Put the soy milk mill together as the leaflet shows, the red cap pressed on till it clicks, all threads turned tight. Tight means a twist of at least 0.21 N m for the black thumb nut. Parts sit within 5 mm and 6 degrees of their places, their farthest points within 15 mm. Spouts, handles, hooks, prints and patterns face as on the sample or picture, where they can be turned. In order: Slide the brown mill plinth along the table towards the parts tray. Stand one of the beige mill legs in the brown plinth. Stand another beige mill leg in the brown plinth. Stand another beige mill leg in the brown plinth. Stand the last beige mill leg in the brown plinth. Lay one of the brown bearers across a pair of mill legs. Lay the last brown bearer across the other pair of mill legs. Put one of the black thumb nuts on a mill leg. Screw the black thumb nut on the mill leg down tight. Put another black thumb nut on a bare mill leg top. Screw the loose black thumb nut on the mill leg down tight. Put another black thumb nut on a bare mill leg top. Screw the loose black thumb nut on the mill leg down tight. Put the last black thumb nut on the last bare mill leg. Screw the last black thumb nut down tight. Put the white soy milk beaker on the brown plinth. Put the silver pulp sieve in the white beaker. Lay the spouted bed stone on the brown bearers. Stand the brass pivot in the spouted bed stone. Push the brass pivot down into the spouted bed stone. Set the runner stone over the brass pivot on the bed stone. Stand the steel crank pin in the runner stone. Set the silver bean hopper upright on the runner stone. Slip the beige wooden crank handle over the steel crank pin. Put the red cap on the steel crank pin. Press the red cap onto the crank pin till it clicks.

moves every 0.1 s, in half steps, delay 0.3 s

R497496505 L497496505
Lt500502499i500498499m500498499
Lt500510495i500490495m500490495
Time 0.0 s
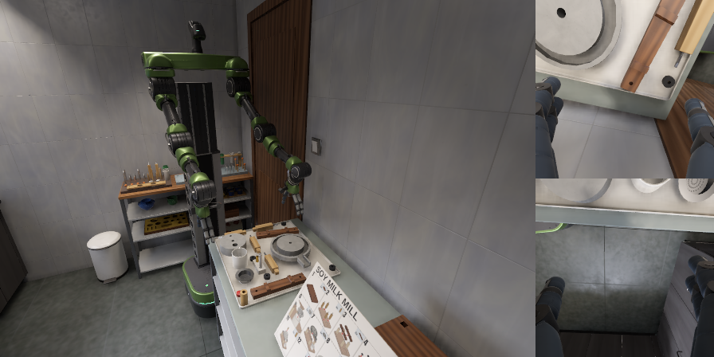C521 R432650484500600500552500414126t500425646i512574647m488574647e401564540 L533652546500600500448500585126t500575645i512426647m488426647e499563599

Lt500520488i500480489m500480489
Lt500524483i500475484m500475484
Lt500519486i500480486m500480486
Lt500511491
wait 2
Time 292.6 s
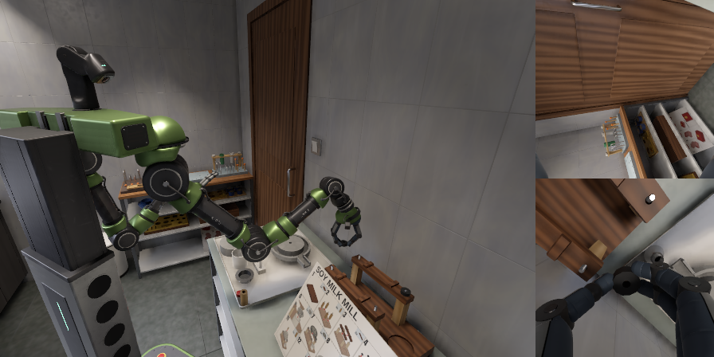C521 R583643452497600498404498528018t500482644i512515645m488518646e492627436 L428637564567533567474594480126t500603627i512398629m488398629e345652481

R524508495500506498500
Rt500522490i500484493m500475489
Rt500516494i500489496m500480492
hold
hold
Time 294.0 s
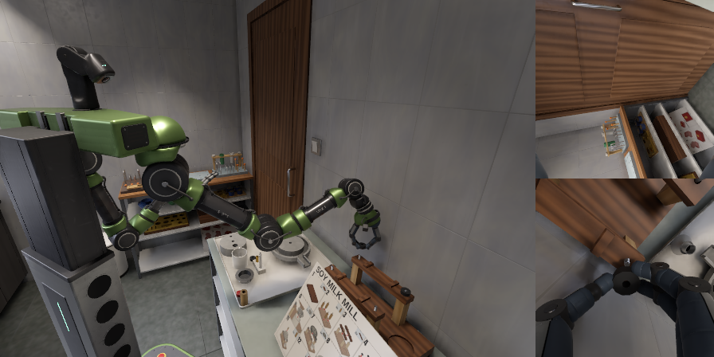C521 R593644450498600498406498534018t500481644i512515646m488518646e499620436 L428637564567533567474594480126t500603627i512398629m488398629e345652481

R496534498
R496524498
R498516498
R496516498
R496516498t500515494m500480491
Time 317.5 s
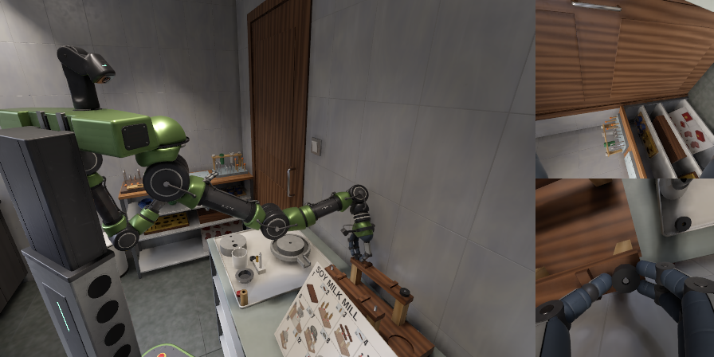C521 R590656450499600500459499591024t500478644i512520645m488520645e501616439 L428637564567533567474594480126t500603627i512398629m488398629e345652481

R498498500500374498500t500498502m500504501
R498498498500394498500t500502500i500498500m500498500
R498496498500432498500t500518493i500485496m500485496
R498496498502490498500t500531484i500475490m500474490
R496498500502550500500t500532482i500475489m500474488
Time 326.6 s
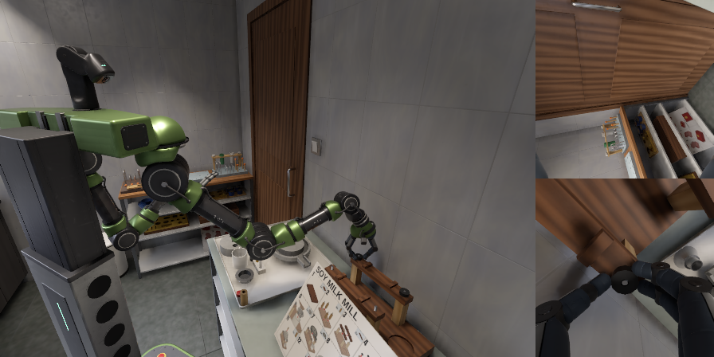C521 R591656450500600500400500508025t500476645i512517646m488519646e493627432 L428636564567533567474594480126t500603627i512398629m488398629e345652481

R496498500500612500500t500521491i500482493
R496498500498626500500t500521491m500481493
R496498500498630500500t500523490i500481492m500480492
R496498498498630498500
R498498498498630498500t500522491i500483493m500481493
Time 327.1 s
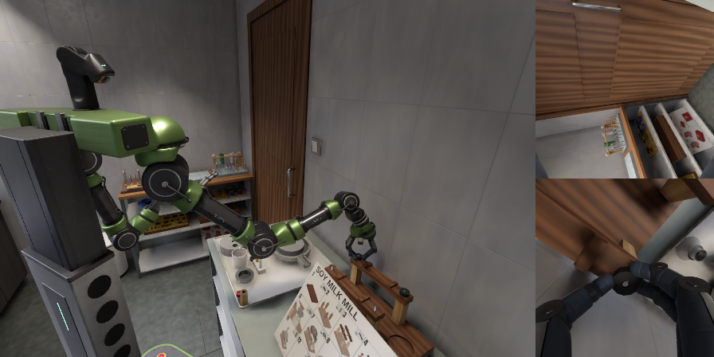C521 R590657450499600501420499559018t500481643i512514645m488518645e495624436 L428636564567533567474594480126t500603627i512398629m488398629e345652481

R498498498498622500500t500516494i500487495m500486495
R498496496498590500500t500506499i500496499m500495499
R496496496498546500500t500499500i500501500m500501500
R498496496498480500500t500498500i500502500m500502500
R498496496498426500500t500497500i500502500m500502500
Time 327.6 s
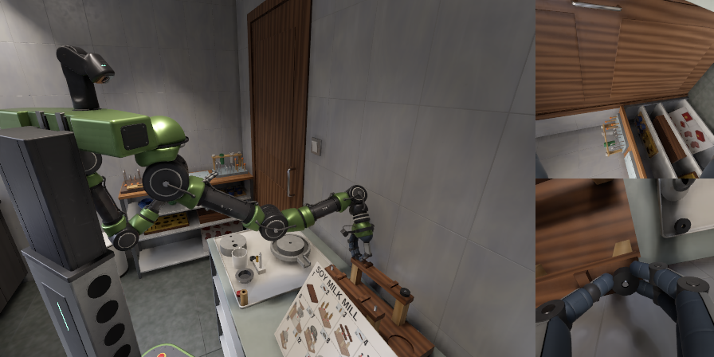C521 R590657450500600501486499599019t500480643i512514645m488518645e506609441 L428637564567533567474594480126t500603627i512398629m488398629e345652481

R498496496498390500500
R498496496500376498500
R498496498500374498500i500500499
R498498498500374498500t500503499i500498499m500498499
R498498500500374498500t500503500i500501500m500499500
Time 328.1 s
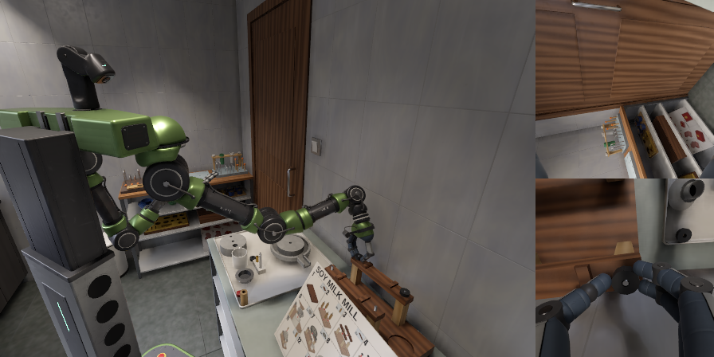C521 R590656450499600500443499582025t500477644i512517646m488521646e500618439 L428637564567533567474594480126t500603627i512398629m488398629e345652481

R498498498500380498500t500496502i500502502m500498501
R498496500500412498500t500507499i500495499m500494499
R498496498500456498500t500518493i500486495m500485495
R496498500500522500500t500531485i500476489m500476490
R496498500502576500500t500524489i500482493m500480492
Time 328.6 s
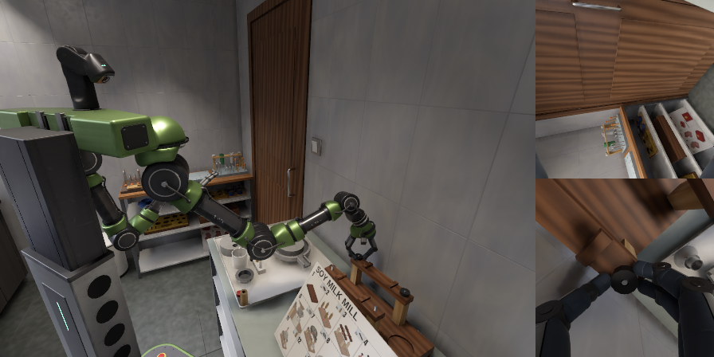C521 R591656450500600500400500508025t500477645i512517646m488519646e493627432 L428636564567533567474594480126t500603627i512398629m488398629e345652481

R496498500500612500500t500520492i500485494m500482493
R496498500500624500500m500481492
R496498500498628500500t500522491i500484494m500480492
R496498498498630500500t500521491i500485494
R496498498498630500500t500520492i500487495m500481493
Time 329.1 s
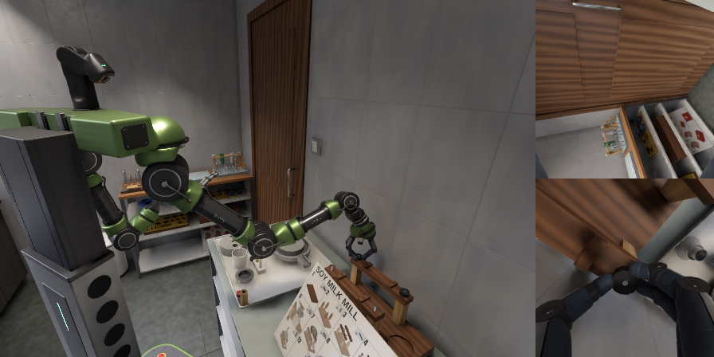C521 R590657450499600501419499559018t500480643i512513645m488518646e495624436 L428637564567533567474594480126t500603627i512398629m488398629e345652481

R496498498498624498500t500515494i500491496m500486495
R496496496496592498500t500505498i500497499m500495498
R498496496496550500500t500498500i500504501m500499499
R498496496498492500500t500495501i500507502m500500499
R498496496500446500500t500494501i500508502m500500499
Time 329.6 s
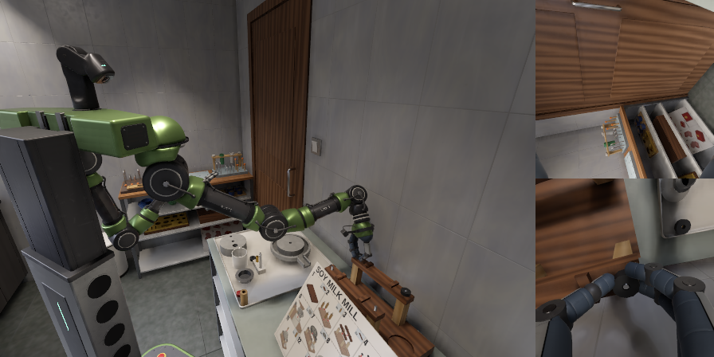C521 R590657450500600500489500599015t500483643i512508643m488521646e505610441 L428637564567533567474594480126t500603627i512398629m488398629e345652481

R498496496500416500500t500496501
R498496496500404500500t500501500
R498496498500402500500t500502500i500502500
R498498498500408498500
R498496498500434498500
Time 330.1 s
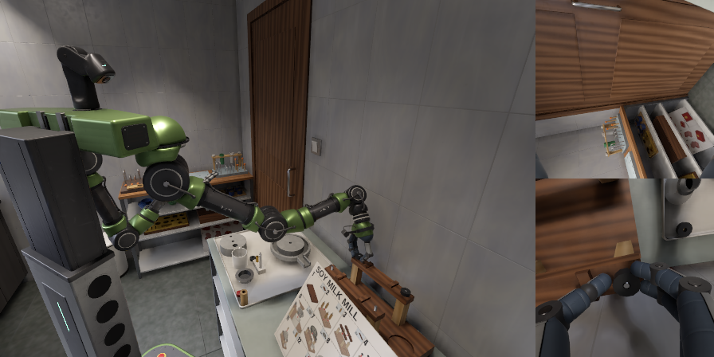C521 R590656450499600500454500589025t500477644i512516645m488522645e501616440 L428636564567533567474594480126t500603627i512398629m488398629e345652481

hold
Ri500499500
hold
R496498500
hold
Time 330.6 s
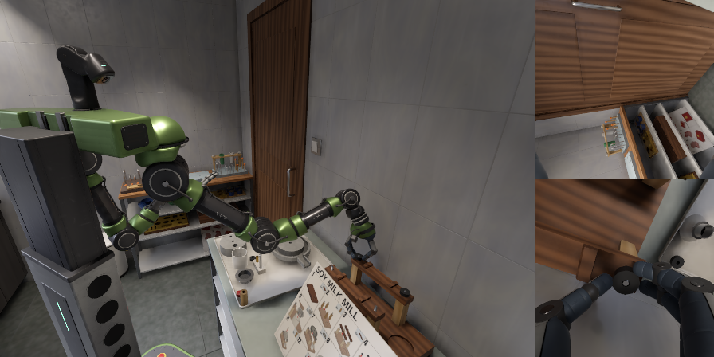C521 R590656450500600500421500561024t500479644i512517645m488522645e496623437 L428637564567533567474594480126t500603627i512398629m488398629e345652481

hold
Ri500499499
R498498502
hold
Ri500499500
Rt500501499i500499500
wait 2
R498498500t500496502i500500502m500498501
Ri500501502
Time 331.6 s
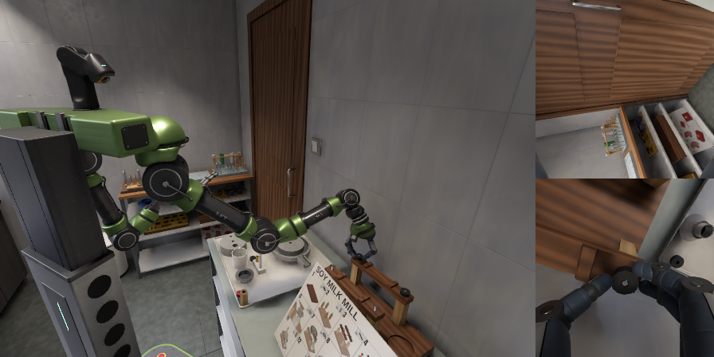C521 R591656450500600500421500561026t500476645i512516646m488521646e496623437 L428637564567533567474594480126t500603627i512398629m488398629e345652481

R500498500t500496502m500497501
Rm500496501
Rt500500501m500501500
Rt500514495i500489496m500491497
Rt500528488i500479491m500481492
Rt500535481i500472486m500473487
Rt500531483m500475488
R498494500t500531484i500473487m500474488
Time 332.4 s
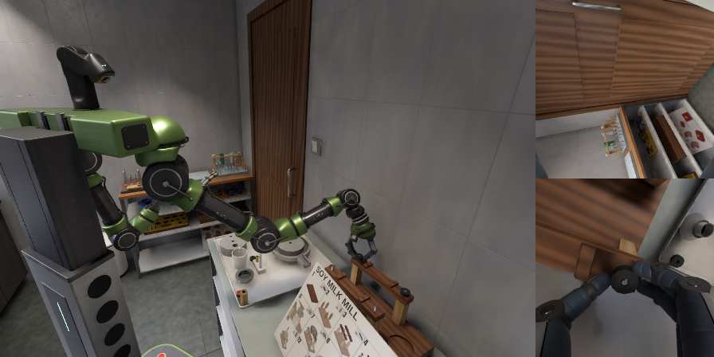C521 R591657450500600500421500561019t500479644i512514646m488517646e496622437 L428637564567533567474594480126t500603627i512398629m488398629e345652481

R498492498
hold
hold
hold
R498496500500522500500
R496496500500544500500
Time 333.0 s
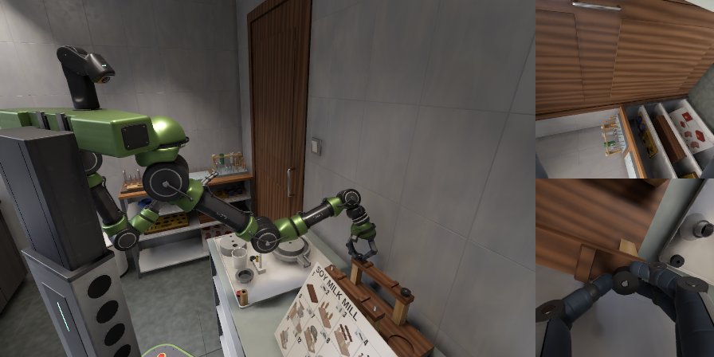C521 R591656450500600500421499561018t500481643i512513645m488517645e497622437 L428637564567533567474594480126t500603627i512398629m488398629e345652481

R496496498498560498500
R494498498498562498500
R496496498498546498500i500477488m500472487
hold
R496496498
Ri500479489m500470486
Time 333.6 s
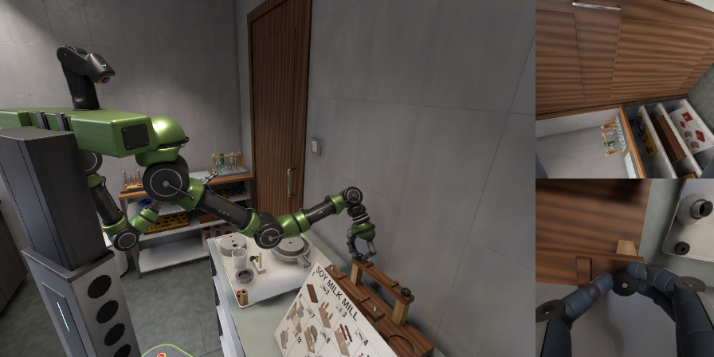C521 R591656450500600500445500583017t500481643i512510645m488519646e500617439 L428637564567533567474594480126t500603627i512398629m488398629e345652481

hold
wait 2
R494496498
R492494496t500524489i500484492m500477490
Rt500508498i500494498m500492498
Rt500499500i500501500m500501500
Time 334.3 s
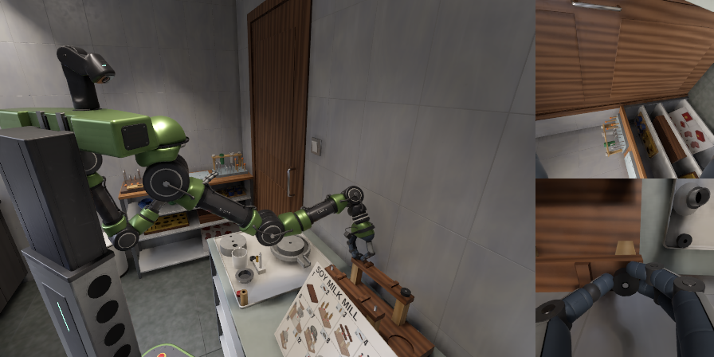C521 R591656450500600500450500586017t500481643i512510645m488519646e500617439 L428637564567533567474594480126t500603627i512398629m488398629e345652481

Rt500498500i500502500m500502500
R496496500500502500500t500497500i500503500m500502500
Rt500496500i500504500m500503500
Rt500494501i500513501m500504500
Rt500496501
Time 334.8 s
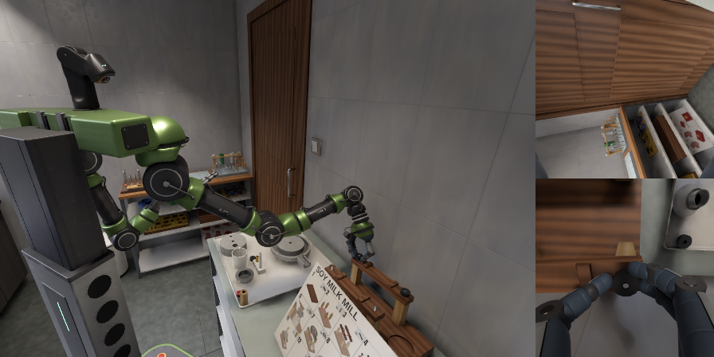C521 R590656450500600500450500587023t500478644i512513646m488522647e500617439 L428637564567533567474594480126t500603627i512398629m488398629e345652481

Rt500498501
hold
Rt500500501i500502500
hold
hold
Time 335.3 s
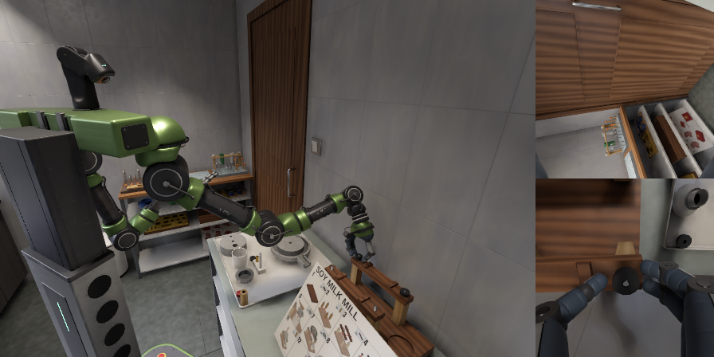C521 R590656450500600500451500587036t500473645i512526647m488526647e500617439 L428637564567533567474594480126t500603627i512398629m488398629e345652481

hold
hold
hold
R496500500
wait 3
R498496498
R498488498e502488500 L496490500e502490502
R498472498e502472500 L496474500e502476502
R498454498e502456502 L498454500e504458504
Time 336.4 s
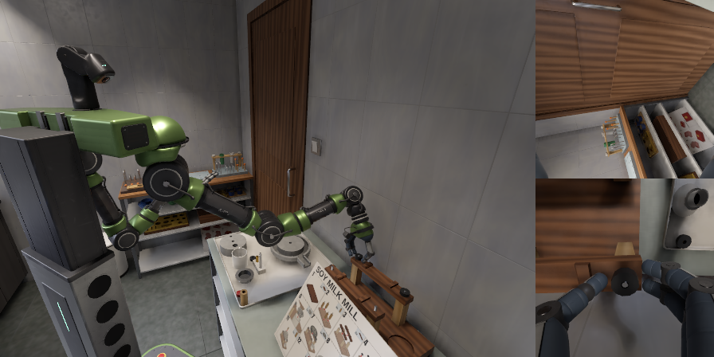C521 R590656450500600500451500587036t500473646i512526647m488526647e500617439 L428637564567533567474594480126t500603627i512398629m488398629e345652481

R496438498e504444502 L498440498e506448506
R496434498e504442502 L498436498e506444506
R496436500e504442502 L496438498e504444504
R496440500e504442502 L496442498e504446504
R496446500e502444502 L496446500e502448502
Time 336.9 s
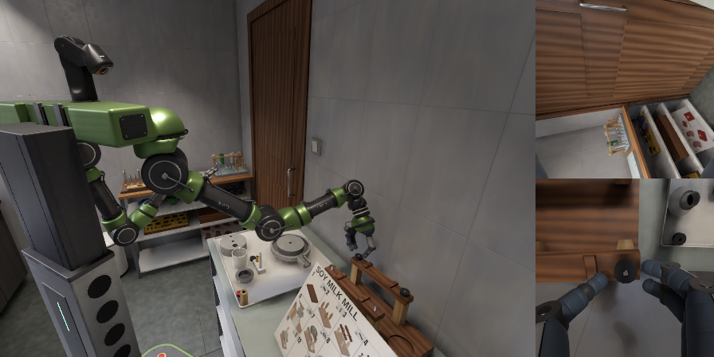C521 R590646450500600500451500587036t500473646i512526647m488526647e500609439 L428626564567533567474594480126t500603627i512398629m488398629e345644481

R498446498e502444500 L498448500e502448502
R498454498e502446500 L498454500e498448498
R498466498e500454500 L498468498e496456496
hold
hold
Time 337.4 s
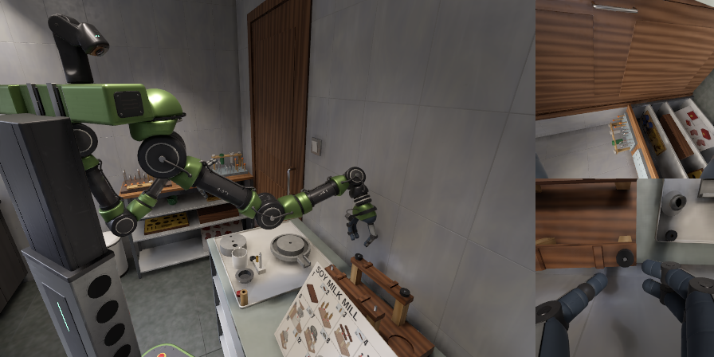C521 R590636450500600500451500587036t500473646i512526647m488526647e500598439 L428616564567533567474594480126t500603627i512398629m488398629e345632481

hold
hold
hold
hold
R490494504500496500500
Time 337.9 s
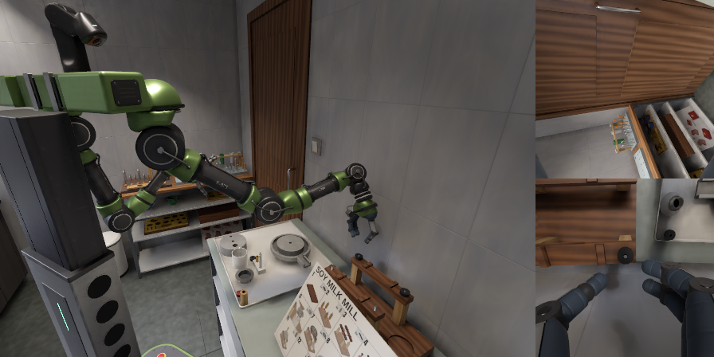C521 R590634450500600500451500587036t500473646i512526647m488526647e500595439 L428614564567533567474594480126t500603627i512398629m488398629e345629481

R484494513500490500500
R477504527500480500500
R471518537500472500500
R464536545500464500500
R462546551500458500500
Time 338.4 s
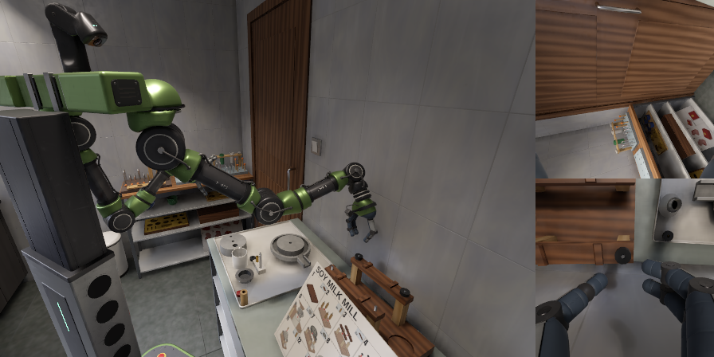C521 R588634453500600500445500583036t500473646i512526647m488526647e499596440 L428614564567533567474594480126t500603627i512398629m488398629e345629481

R458558556500456500500
R458564556500454498500
R458572556502456498500
R458578556502456500500
R458588556502456500500
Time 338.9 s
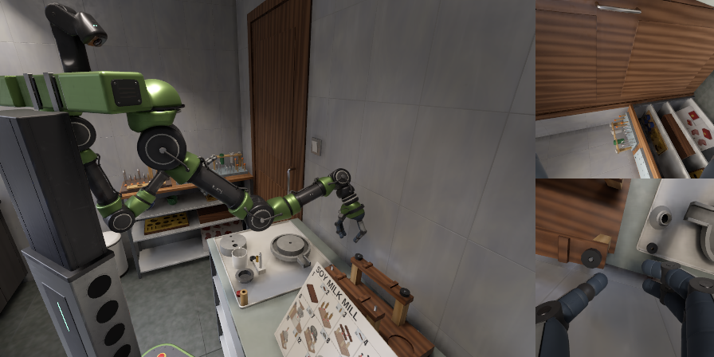C521 R581644463500600499424500565036t500473646i512526647m488526647e489605442 L428614564567533567474594480126t500603627i512398629m488398629e345629481

R460598555500456500500
R464608549500460500500
R467612543500464500500
R475608531502474498500
R481596521502482498500
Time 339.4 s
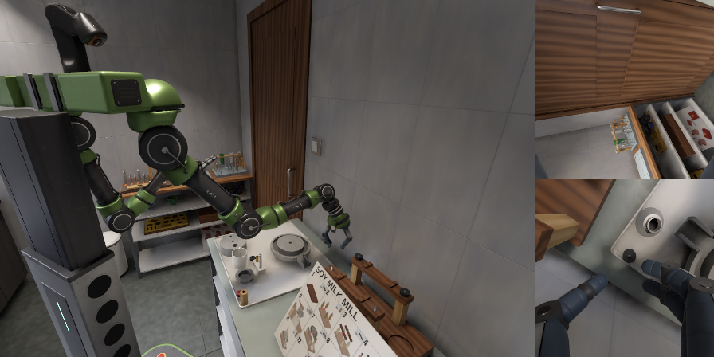C521 R573664475500600499407500537036t500473646i512526647m488526647e479612442 L428614564567533567474594480126t500603627i512398629m488398629e345629481

R488572512502490498500
R492550506
R496526502
hold
R498500498
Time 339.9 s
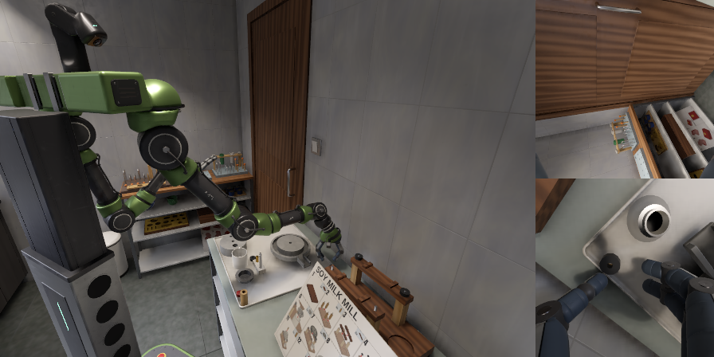C521 R569684480500600500403500524036t500473646i512526647m488526647e477614443 L428614564567533567474594480126t500603627i512398629m488398629e345629481

hold
hold
R510500496
R520504493
R528514491
R526526491
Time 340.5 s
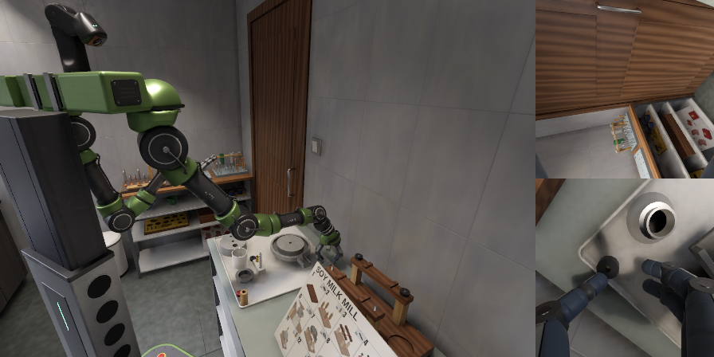C521 R570686480500600500403500524036t500473646i512526647m488526647e478613443 L428614564567533567474594480126t500603627i512398629m488398629e345629481

R518530493
R506528498t500503500i500497500m500497500
R490516502500500500500t500509497i500493498m500493498
R476506505t500503500i500497500m500497500
R468500505t500511497i500492498m500492498
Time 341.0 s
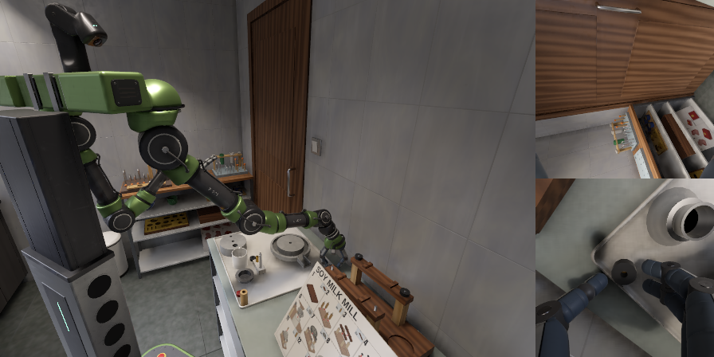C521 R575691478500600500403500524036t500473646i512526647m488526647e484608445 L428614564567533567474594480126t500603627i512398629m488398629e345629481

R466498505t500497501i500501501m500501501
R476504503t500497501
R486508502t500494502
R496508500t500497501
Rt500499500
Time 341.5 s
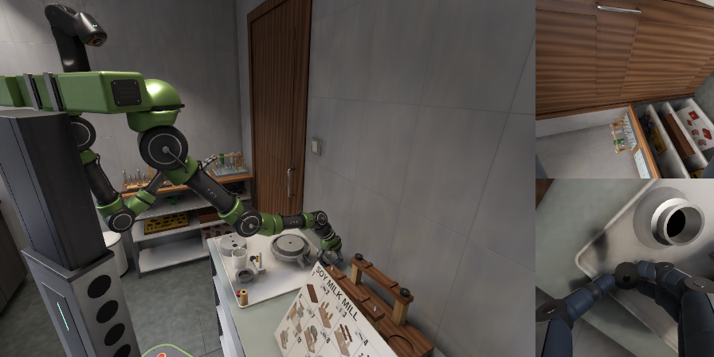C521 R570692480500600500403500524027t500477645i512522646m488522646e479612444 L428614564567533567474594480126t500603627i512398629m488398629e345629481

hold
Rt500505500i500496500m500496500
Ri500495500m500495500
Rt500505500m500495500
Rt500506498i500495499m500495499
Rt500519491i500485494m500486494
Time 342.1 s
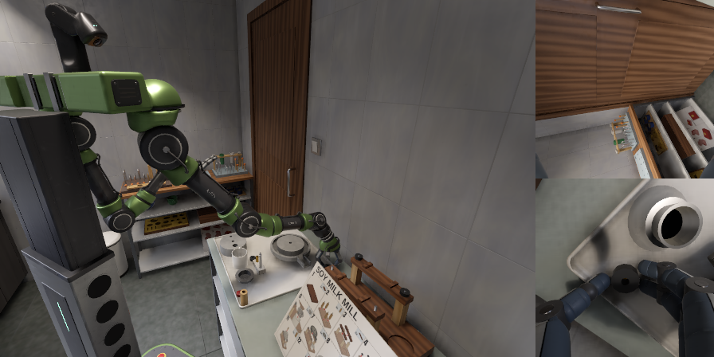C521 R570694480500600500403500524026t500477646i512521647m488521647e480611444 L428614564567533567474594480126t500603627i512398629m488398629e345629481

Rt500530484i500477490m500477490
Rt500526487i500479491m500479491
Rt500525488i500478491m500477491
Rt500526487i500477489m500476489
Ri500476489
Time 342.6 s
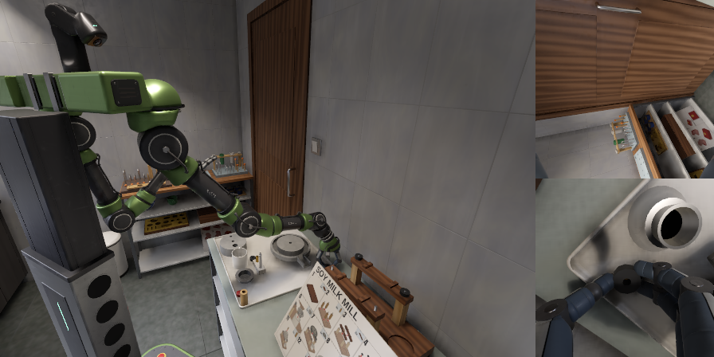C521 R570694480500600500403500524018t500483643i512518646m488518646e480611444 L428614564567533567474594480126t500603627i512398629m488398629e345629481

hold
hold
R498482498
R498466498
R498440494
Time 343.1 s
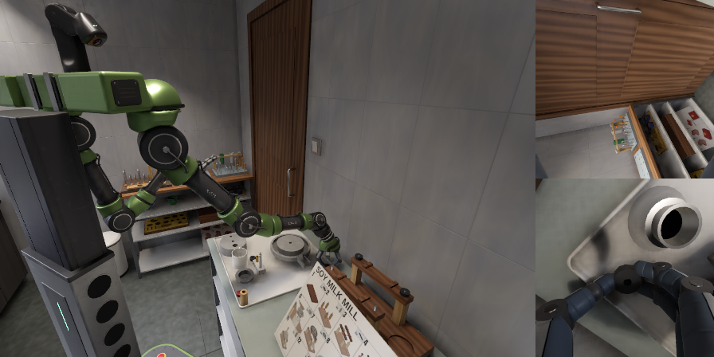C521 R570694480500600500403500524018t500483643i512517646m488518646e480611444 L428614564567533567474594480126t500603627i512398629m488398629e345629481

R498420488
R501400470500502500500t500527487m500475489
R504388452500506500500
R508390432500508500500
R511398416500510500500
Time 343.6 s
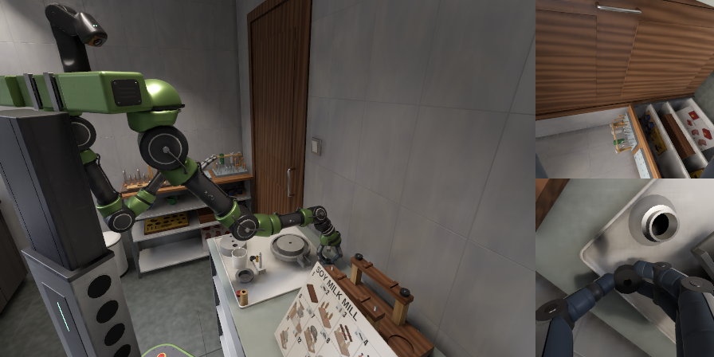C521 R570681478500600500403500524018t500483643i512518646m488518646e477614442 L428614564567533567474594480126t500603627i512398629m488398629e345629481

R513410401500510502500
R514418391500512502500
R516428385500512502500
R516436381500512500500t500526488
R516444379500512500500
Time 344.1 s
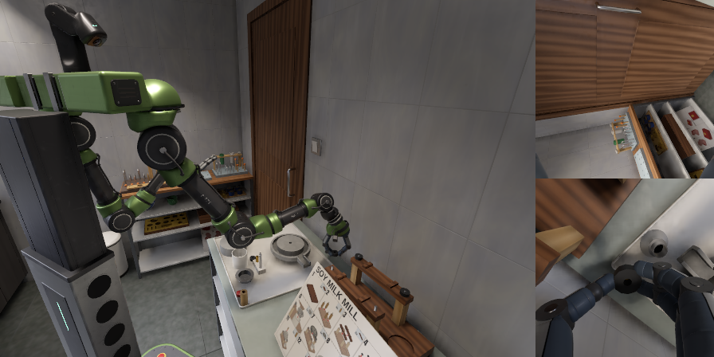C521 R573660460500600501405500531017t500483643i512518646m488518646e476617434 L428614564567533567474594480126t500603627i512398629m488398629e345629481

R516450377500514500500
R518456373500514500500
R519460371500514500500
R519464369500514500500t500524488i500477490m500477489
R517470369500514500500
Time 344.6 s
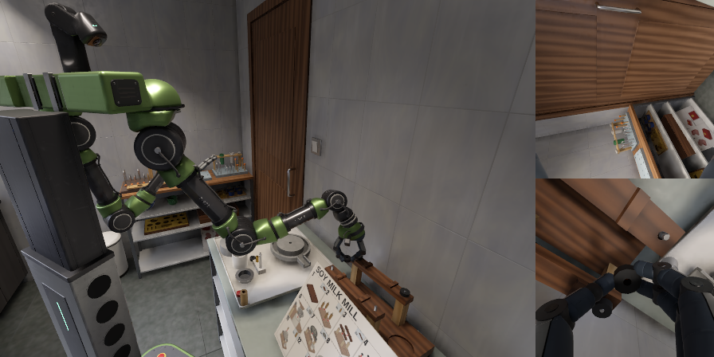C521 R577649434500600501408499540018t500483644i512517646m488518646e479616426 L428614564567533567474594480126t500603627i512398629m488398629e345629481

R517476369500514500500
R517480371500514500500
R516486379500514500500
R512494394500512500500
R509502420500508500500
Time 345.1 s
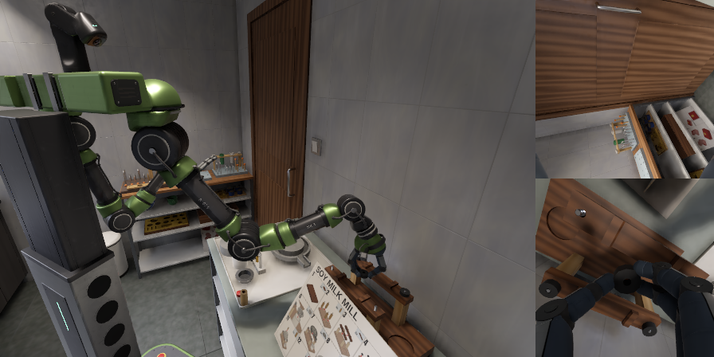C521 R581643406500600502413499549018t500483644i512517646m488518646e484614416 L428614564567533567474594480126t500603627i512398629m488398629e345629481

R504510448500506500500
R501508472
hold
R498498496
hold
